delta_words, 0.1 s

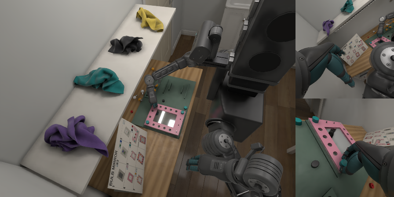R -75 1193 710, -2 100 0, 15 0 -99, 27, tips 15 26 124, 24 68 125, 6 68 125, -10 40 66. L 140 675 120, 0 100 0, 93 0 -36, 96, tips 15 12 123, 21 -106 124, 4 -106 125, -13 -107 122. Base. Camera 1250, -9 84 54, 99 11 0

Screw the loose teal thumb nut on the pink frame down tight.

R left 1 tipaway 1 ccw 28 open 1t500500500i500500500m500499500 L right 0
